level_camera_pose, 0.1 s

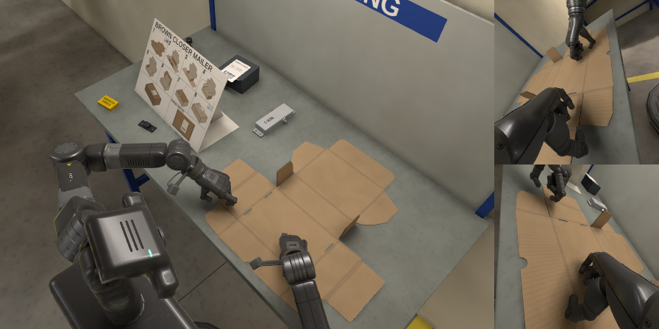R 114 1109 484, 0 100 0, 3 0 100, 28, tips 16 17 106, 16 77 107, 6 44 75, -10 40 66, -21 39 59. L -84 1090 664, 7 100 -2, -96 7 28, 28, tips 16 -17 107, 16 -77 107, 6 -44 74, -10 -40 66, -21 -39 59. Base. Camera 1107, 0 80 60, 100 0 0
R528777371500600500503500600028t500500500i500500500m500500500r500500500l500500500 L479772416507600498404507528028t500500500i500500500m500500500r500500500l500500500 B500500500

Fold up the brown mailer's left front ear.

R528780371500600500503500600030t501498501i500500501m499500499l501500501 L479773416507600498404507528029r500500499
